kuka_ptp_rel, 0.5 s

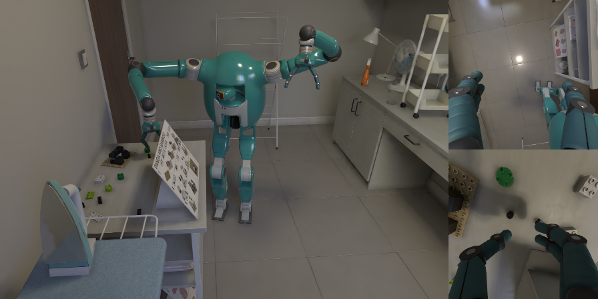R joints 90 85 -83 103 -87 70 98, 481 -360 828, 0 0 -100, -49 87 0, 38, tips 0 -28 146, 12 27 146, -12 27 146. L joints 86 114 -28 117 -61 102 -52, 359 379 1152, 22 0 -97, 0 -100 0, 126, tips 0 75 145, 12 -74 147, -12 -74 147. Torso joints 427. Base. Camera 1831 260 1618, -86 -15 -49, -17 99 -1

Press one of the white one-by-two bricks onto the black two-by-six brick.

R: PTP_REL {A1 2.48, A2 -8.25, A3 -2.12, A4 9.57, A5 -6.66, A6 0.05, A7 3.66}
R: GRIP(37.7)
L: PTP_REL {A1 0.31, A2 -0.05, A3 0.41, A4 -0.11, A5 0.14, A6 0.45, A7 0.17}
SET_torso({t1 -1.5})
